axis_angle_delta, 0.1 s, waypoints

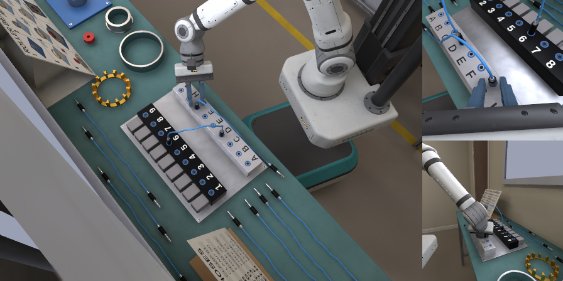R 518 -20 71, 16 63 -76, 97 -26 -1, 25. Base. Camera 719 547 1195, -16 -35 -92, -93 37 2

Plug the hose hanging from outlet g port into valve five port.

position: -3.0 -2.1 3.0; rotation: -0.03 0.78 -0.62 6.7; gripper: 2.8
base: 0.1 0.0 0.0
